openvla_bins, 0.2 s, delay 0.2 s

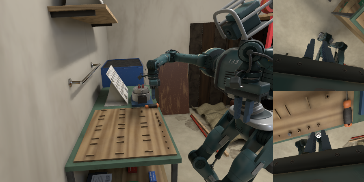R 111 37 1163, 5 95 30, 1 -30 95, 16. L 341 83 572, 6 95 30, -45 -25 86, 21. Base. Camera 536, -5 -95 -30

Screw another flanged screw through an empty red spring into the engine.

119 104 166 128 134 130 23 128 128 128 128 128 128 49 128 128 128
